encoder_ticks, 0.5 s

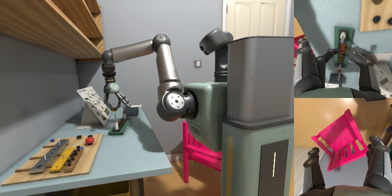R joints -18 141 18 97 -74 46 30, 485 -430 134, 0 0 -100, 0 100 0, 126, tips 0 -75 145, 23 74 147, 0 74 147, -23 74 147. L joints 149 -11 108 108 68 54 65, 389 460 159, -2 -5 -100, 31 95 -5, 11, tips 0 15 145, 23 -91 139, 0 -13 147, -23 -86 140. Torso joints 445. Base. Camera -491 492 338, 95 -26 -15, -27 -96 -6
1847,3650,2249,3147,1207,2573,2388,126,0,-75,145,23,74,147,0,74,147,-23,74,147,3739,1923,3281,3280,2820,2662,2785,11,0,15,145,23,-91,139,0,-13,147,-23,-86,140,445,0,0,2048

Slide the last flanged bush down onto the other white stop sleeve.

1846,3649,2249,3148,1208,2572,2389,126,0,-75,145,23,74,147,0,74,147,-23,74,147,3742,1911,3286,3292,2828,2660,2782,0,0,11,143,23,-94,136,0,-6,144,-23,-86,140,446,0,0,2048
